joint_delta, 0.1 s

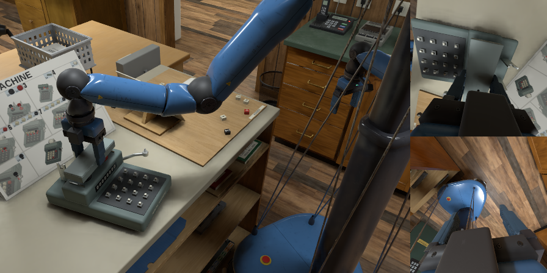R joints -1 -37 131 0 -94 1, 209 -214 875, 0 0 -100, 0 -100 0, 94. L joints 75 32 76 0 -108 59, 223 733 976, 0 0 -100, 73 69 0, 54. Torso joints 760. Base. Camera -570 818 1636, 69 -38 -62, -46 -89 3

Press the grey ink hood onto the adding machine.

R499500500500500501500 L501498496500507500490 B500500500
